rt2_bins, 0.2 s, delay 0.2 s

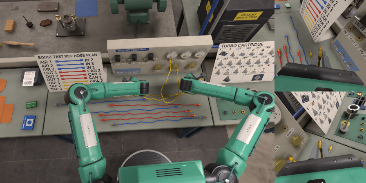R 633 -359 176, 39 -64 -66, -85 -52 0, 13. L 646 145 168, 44 59 -68, 82 -57 3, 13. Base. Camera 152 86 1270, 37 -3 -93, -8 -100 0

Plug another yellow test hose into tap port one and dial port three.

0 125 124 141 128 127 157 255 125 102 138 127 127 100 255 128 128 128
